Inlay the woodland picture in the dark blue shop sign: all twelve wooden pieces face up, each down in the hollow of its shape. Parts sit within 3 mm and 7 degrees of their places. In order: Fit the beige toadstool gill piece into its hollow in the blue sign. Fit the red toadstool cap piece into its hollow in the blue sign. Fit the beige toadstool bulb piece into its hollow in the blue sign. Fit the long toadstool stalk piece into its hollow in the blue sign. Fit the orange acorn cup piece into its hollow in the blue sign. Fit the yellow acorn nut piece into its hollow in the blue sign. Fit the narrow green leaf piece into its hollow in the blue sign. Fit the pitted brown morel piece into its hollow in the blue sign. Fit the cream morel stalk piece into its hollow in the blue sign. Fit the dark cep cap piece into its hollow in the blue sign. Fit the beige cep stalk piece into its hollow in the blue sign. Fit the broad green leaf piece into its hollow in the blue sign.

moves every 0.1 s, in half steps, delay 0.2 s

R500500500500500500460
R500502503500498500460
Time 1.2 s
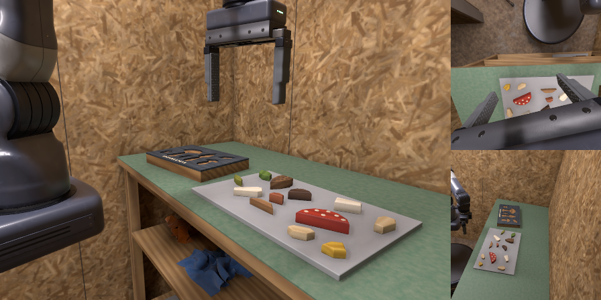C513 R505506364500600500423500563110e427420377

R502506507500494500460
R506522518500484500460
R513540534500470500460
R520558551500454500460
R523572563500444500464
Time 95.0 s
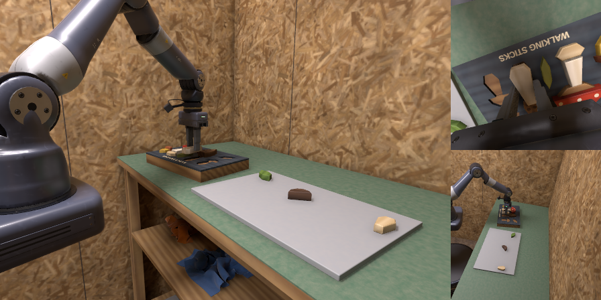C513 R470553495499600500433500574029e438445436

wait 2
R501504498
R504510498500498500500
R503518497
R501524498
R500524497
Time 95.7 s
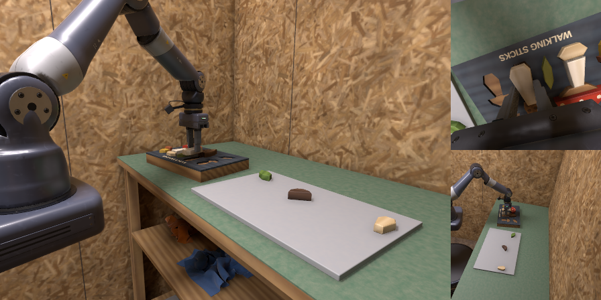C513 R471556495499600499432500574029e438446437

R500518497
R500512497
R500508497
R500504497
hold
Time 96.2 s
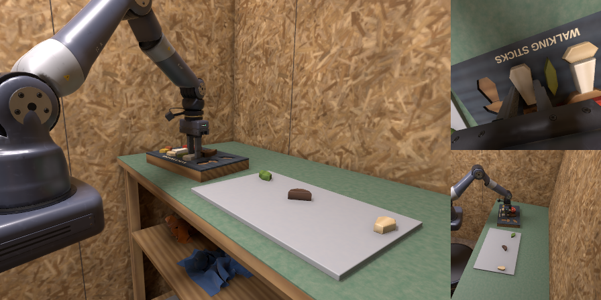C513 R471561495499600500432500574029e439448439

hold
R500502497500500500510
hold
hold
hold
hold
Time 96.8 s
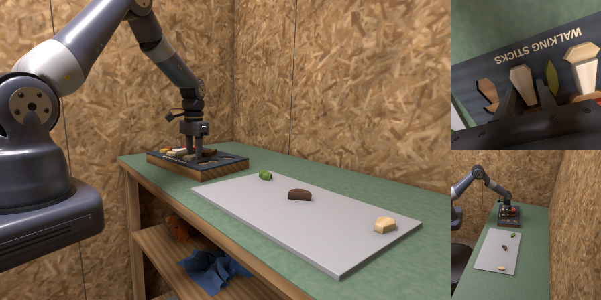C513 R471561495499600499432500574039e440448439

hold
R498490499
R500480497
R504464495500502500500
R510452488500504500504
R530454470501510498500
R551466448501518498500
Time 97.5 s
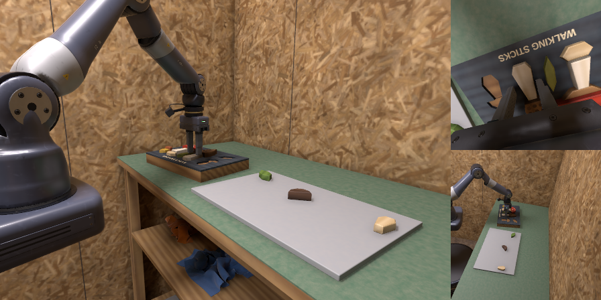C513 R472554494499600499434500575043e438445436

R573482428500526500500
R588492412500532500500
R595498404500536500500
R599498403500536500500
R599500403500536500500
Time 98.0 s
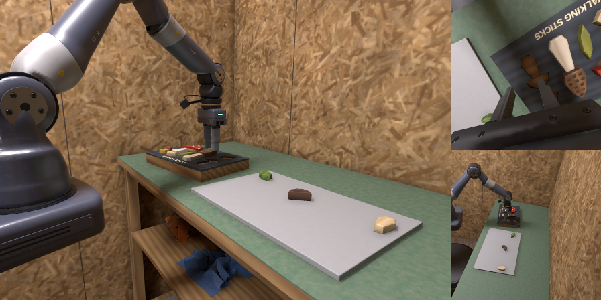C513 R492550474500600500455500589043e447441425

R596500406500536500500
R598498404498536499500
R595500404498536499500
R595500404500536500500
R595502404500534500500
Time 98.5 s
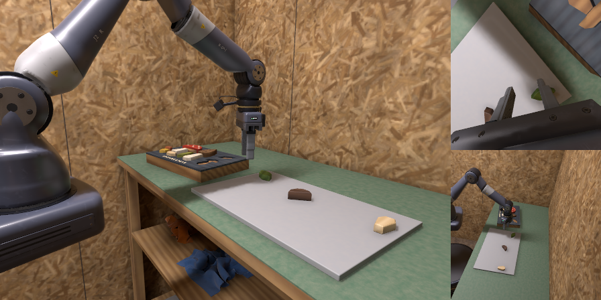C513 R519550449499600500488500599043e460444413

R591514409498534499500
R583524418498532499500
R562528437500522497500
R539528459500514497500
R519522480500508500500
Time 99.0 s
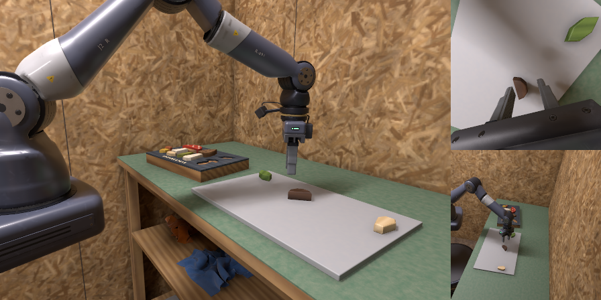C513 R543555426499600500517500598043e474453403

R505514494
R498506499
hold
hold
hold
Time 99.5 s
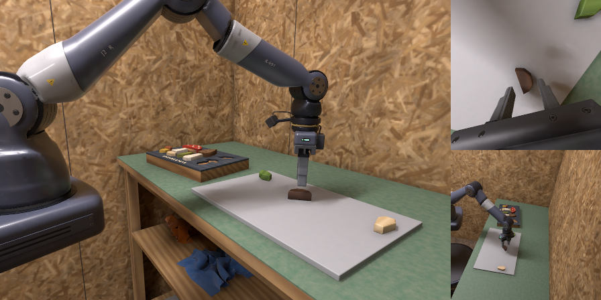C513 R546558423499600500521500598043e477457402

hold
hold
R496498502
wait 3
R498508499
R500518497
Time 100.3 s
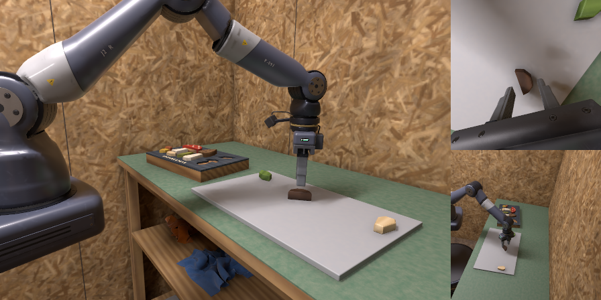C513 R545558424499600500521500598043e477456402

R500528497
R498532499
R497528500
R498516499
R498506499
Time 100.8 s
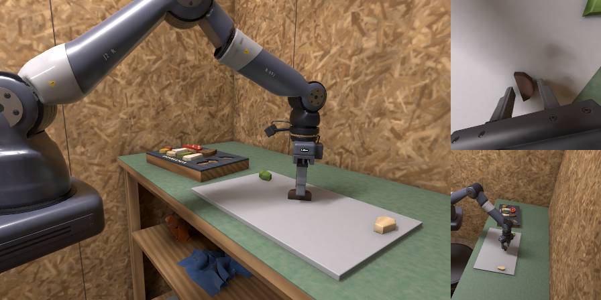C513 R545566423499600500521500598043e479460402

hold
R498500499500500497475
hold
R497498500500500500500
hold
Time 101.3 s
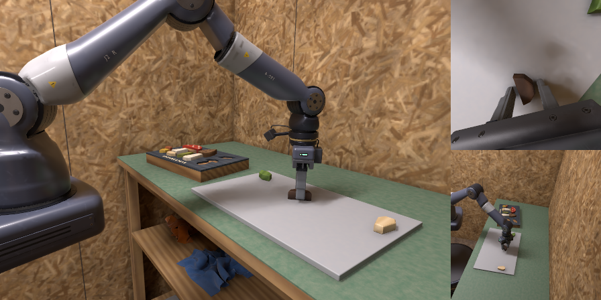C513 R545567423500600500521500598032e479460402

hold
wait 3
R500490500
R500478500
R496458502
R490444510500504500500
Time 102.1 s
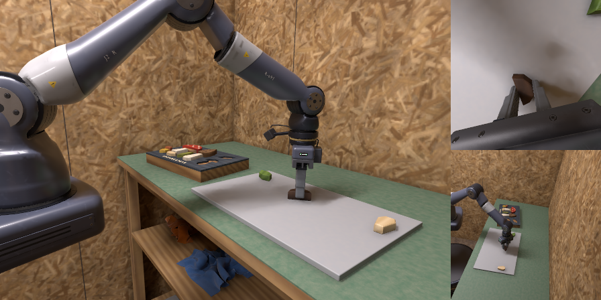C513 R545565424500600500521500598026e479459402

R472444531500508500500
R452456551500514500500
R433468574500520500500
R419480591500524500500
R413486599500526500500
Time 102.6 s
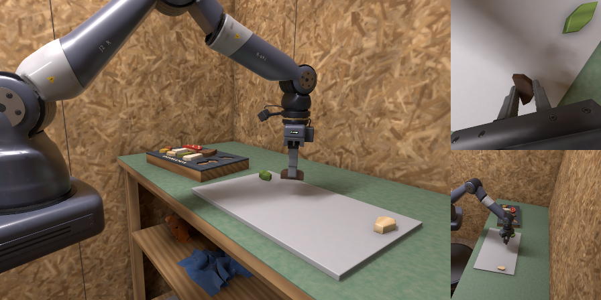C513 R538553432500600500529500596026e469450407

R411486598502526501500
R411490598502526501500
R414494598502526501500
R413498599500526500500
R412500596500526500500
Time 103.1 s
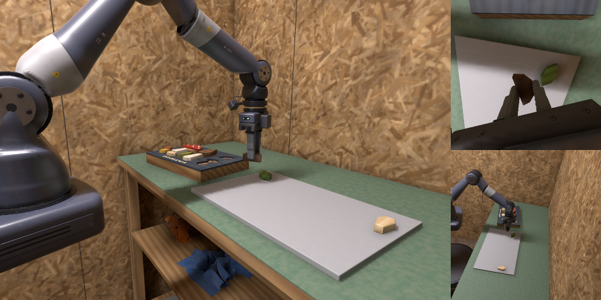C513 R514550459500600500551500586026e456444419

R415504593502526501500
R424508585502524501500
R442510564502518501500
R461510541502510501500
R482508519500506500500
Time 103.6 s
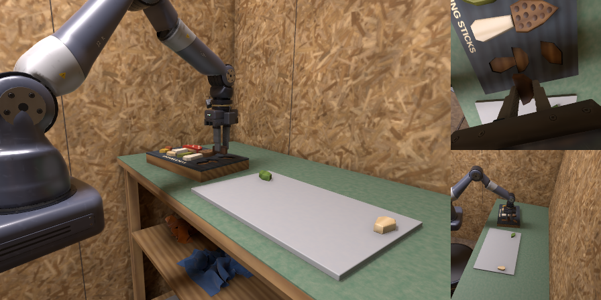C513 R491551485500600499570501571026e447446431

R495506506500502500500
hold
hold
hold
hold
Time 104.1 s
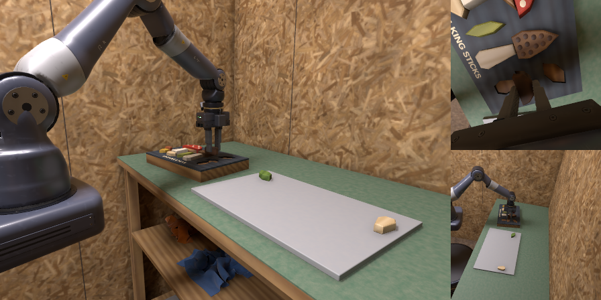C513 R488553489499600500572501569026e446447433

hold
R501498496
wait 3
R498504496
R498510496
R498518496
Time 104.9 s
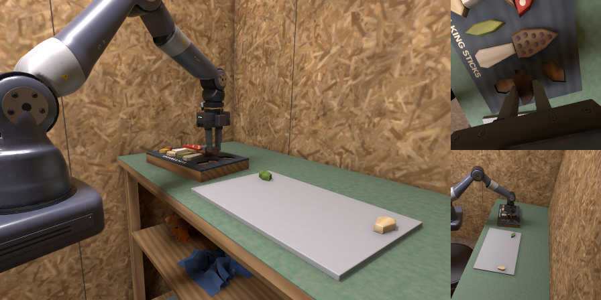C513 R488553488499600500572501569026e447447433

R500524497
R498522499501500498500
R498518499
R500512497
R500508497
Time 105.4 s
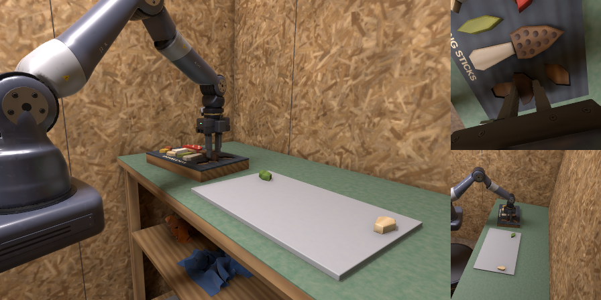C513 R488559488500600500572500569026e448449435

hold
R498500499
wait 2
R500500497500500500510
R500500497500500500508
hold
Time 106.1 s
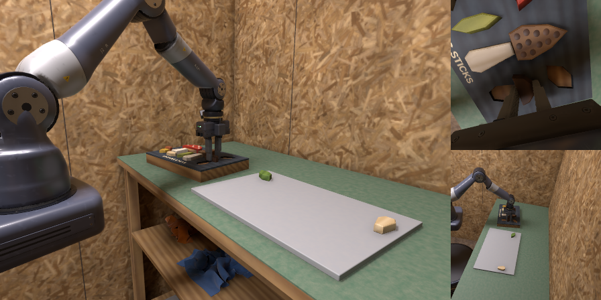C513 R488561488500600500572500569026e448450435

hold
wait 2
R498492499
R500482497
R504464495502502501500
R510452488502506501516
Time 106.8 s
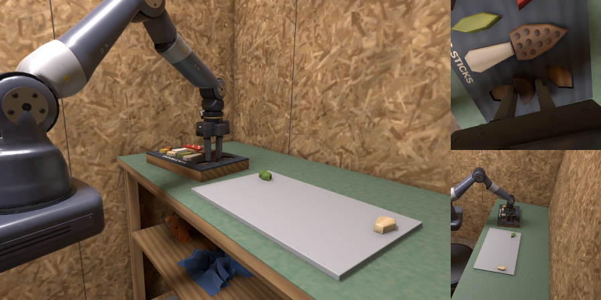C513 R488560488500600500572500569034e448449435

R527456465500514500500
R546468442502526501500
R568482418503536500500
R582494404503544500500
R587498395504548501500
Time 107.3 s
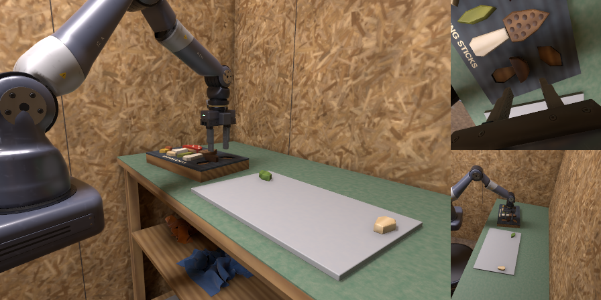C513 R496550479499600501582500557050e450444425

R589498392504548501500
R591498391503548500500
R591500393503550500500
R590498395503548500500
R589498392504548498500
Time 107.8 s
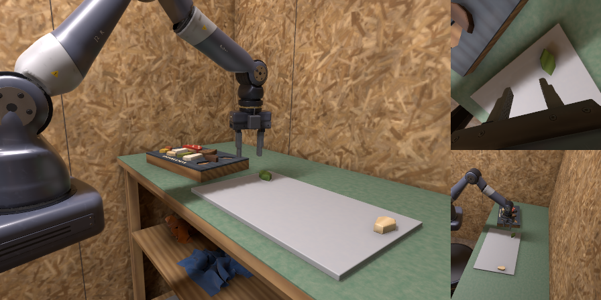C513 R520550450500600505599499515050e462444411

R588500394506548499500
R591500393506548499500
R591500393504548498500
R590498395505548497500
R591500393505548497500
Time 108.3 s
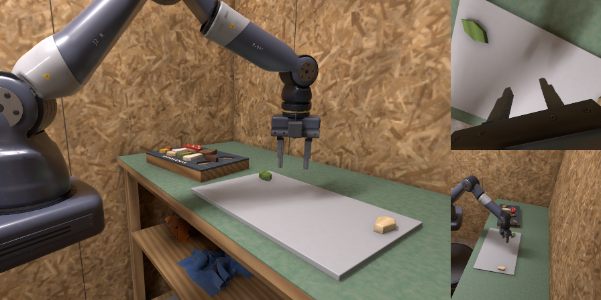C513 R546550421503600510595500469050e474451396

R591504393504548495500
R586512400504544495500
R578520409504540495500
R557528431504532495500
R537528455503520497500
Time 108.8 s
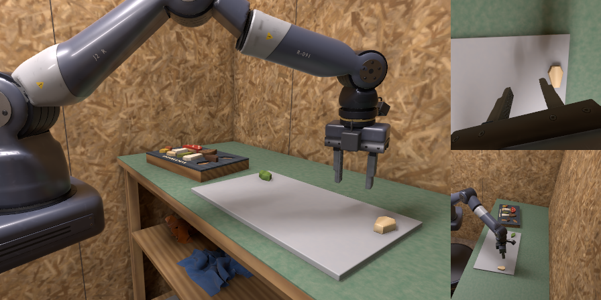C513 R571552393510599512573501431050e487468382

R518522478500510497500
R505514494
hold
R497502500
hold
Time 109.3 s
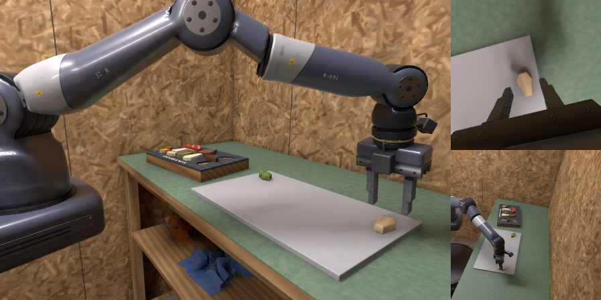C513 R579558384513598511562501422050e490475379

hold
hold
hold
R497496503
hold
hold
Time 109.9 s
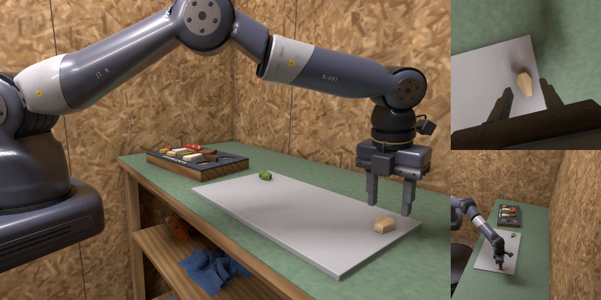C513 R578558385513598511562500422050e490475379

hold
R497508503
R499518507501502498500
R501528506
R499532502500500500500
R497528500
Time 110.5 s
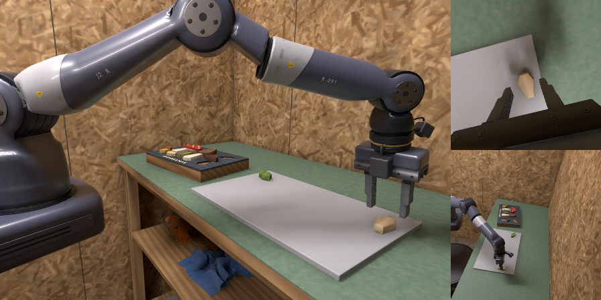C513 R579561386514598511562500421050e491477379

R497518500
hold
hold
R498498499500500500474
hold
